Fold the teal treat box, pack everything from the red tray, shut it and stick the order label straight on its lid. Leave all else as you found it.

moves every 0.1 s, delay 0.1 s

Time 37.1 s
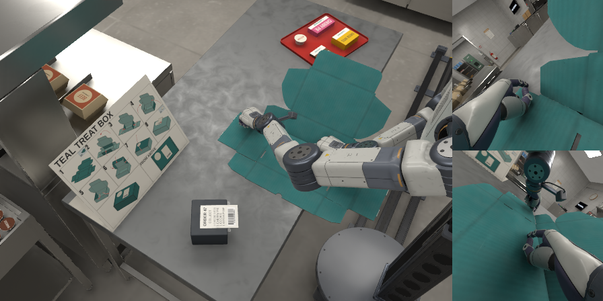C554 R585792455480596517429473565000t533578595i529612621m505540564r490537559l478537554e683743473 L527792490491598519544521413000t533422595i530389621m506460564r490463559l478463555e554708390

R506506515499490497500e509492527 L485503487
R507505518499489497500i497492503e509489532 L483502484499500500500i498503501
R508505519499487497500i497491503e510488532 L484502482i497504501
R508505519499487497500i496491503e511486532 L485502480499500499500i497505502
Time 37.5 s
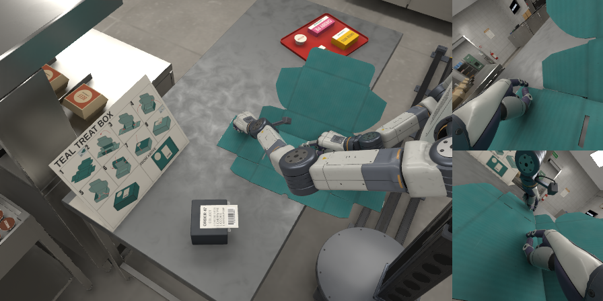C554 R586792460477596515420473554000t533578595i532612621m505540564r490537559l478537554e687740482 L521792484491598519543521412000t533422595i530387620m506460564r490463559l478463555e552707386

R508505518499487497500i496492502 L486502478i497506502
R507505517499487496500 L488501478499500500500i497506502
R506505517499486496500i495491502 L490502477i497506502
R507505517499486497500i496489503 L491502476
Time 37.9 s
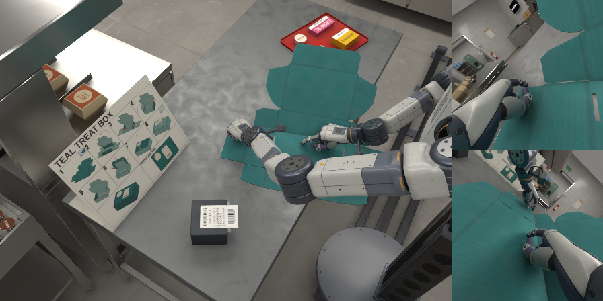C554 R589792466476597510411474537000t533578595i530612620m505540564r490537559l478537554e691734495 L517792476491598519543521412000t533422595i529388620m506460564r490463559l478463555e548705379

R507505518500487497500i496489503 L492502474499500499500
R507505516500487497500i497489503 L495502474i498506503
R506505516499487497500i498490503 L497502473499501500500
R506506516499487497500 L499502473i498507503
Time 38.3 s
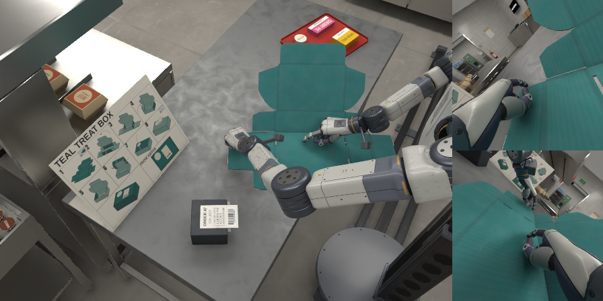C554 R591792473475597506405474518000t533578595i528610620m505540564r490537559l478537554e694726506 L515792465491598519542521412000t533422595i529388621m506460564r490463559l478463555e546704370

R506506515500487497500 L501503474i498507503
R506506514500488497500i498491504 L502503475
R505506512500490497500 L503503479i499507502
R504505509500493497500i498489504 L502503485499500499500i500506502
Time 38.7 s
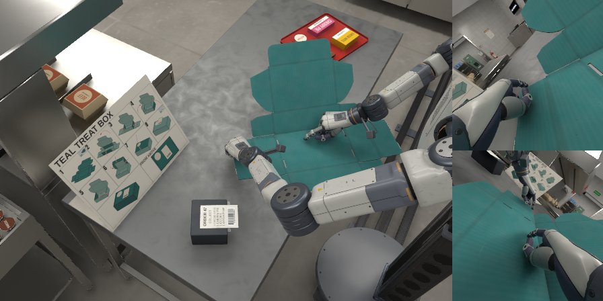C554 R592792478474597501403474501000t533578595i528611620m505540564r490537559l478537554e694719514 L516791455491598519542521411000t533422595i528389621m506460564r490463559l478463555e545704359

R503505506500496497500i498488504 L502503491i500506502
L501503495i500508502
Ri498487504
R502506502
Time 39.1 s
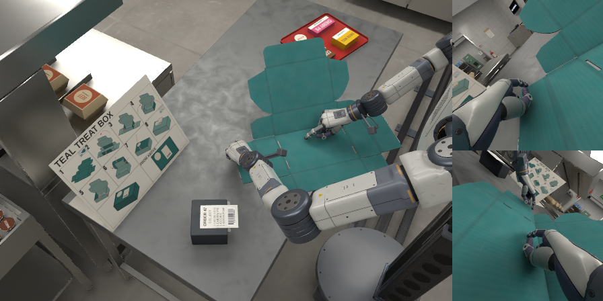C554 R592792479474597499403474495000t533578595i528611621m505540564r490537559l478537554e694716517 L516791452492598519542521411000t533422595i528390621m506460564r490463559l478463555e545704355

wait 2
R502506501i499488504 Li499508503
R501506499 L499503497 B500498500
R500506498 L498503496 B500496500
R500506496i499488504 L497503495 B500494500
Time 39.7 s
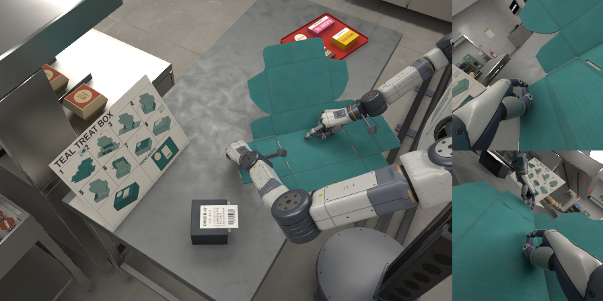C554 R592792479474597499404474496000t533578595i528610621m505540564r490537559l478537554e694716517 L516791452492598519542521411000t533422595i528390621m506460564r490463559l478463555e545704354

R499507496 L497503494i500507502 B500493500
R497506494 L496504492 B500492500
R496506493 L495504491 B500491500
R496506491i498488503e488504499 L494504490i500506502 B500489500
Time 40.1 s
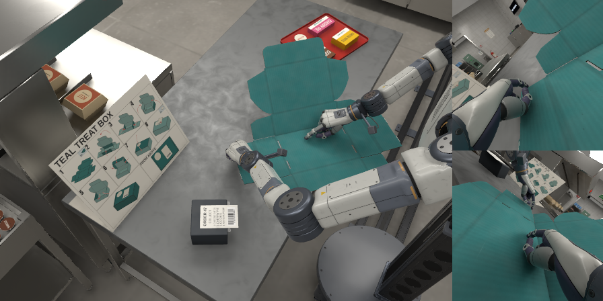C554 R593792479474597499404474496000t533578595i529611621m505540564r490537559l478537554e694717519 L516791452491598519542521412000t533422595i528391622m506460564r490463559l478463555e547704355

R496507490 L494503489 B500488501
R495507490i498488503 L493503488 B500486501
R494506489 L493503487 B500485500
R494506488 L492503487 B500485500
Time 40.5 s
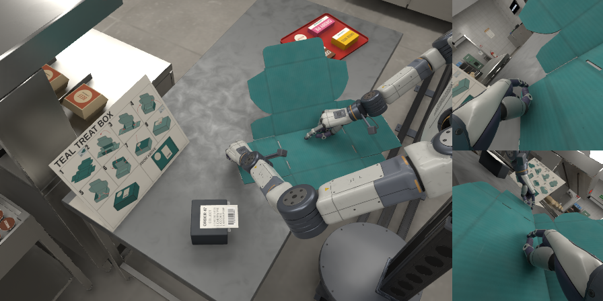C554 R592792479474597499404474496000t533578595i529610621m505540564r490537559l478537554e693719522 L516791452492598519542521412000t533422595i529390621m506460564r490463559l478463555e549702357

R494506488 L492503487i500506502 B500485500
R494506487 L491503486 B500484501
R494506487 L492504486 B500484501
R493506487 L492504486 B500483500
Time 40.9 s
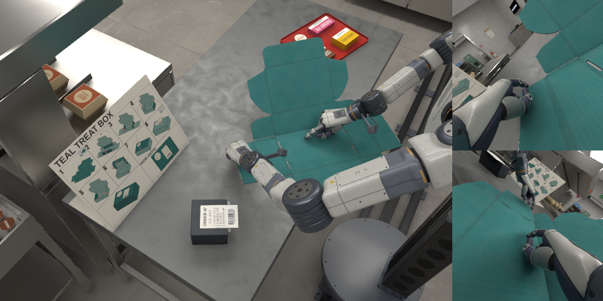C554 R592792479474597499403474495000t533578595i529610621m505540564r490537559l478537554e693723525 L516791452491598519542521412000t533422595i529391622m506460564r490463559l478463555e552700360

R493506487 L492503486 B500484500
R493506488i498487504 L492503486i500505502 B500484500
R494506489 L492504487 B500485500
R494506488e487506494 L492504487 B500485500
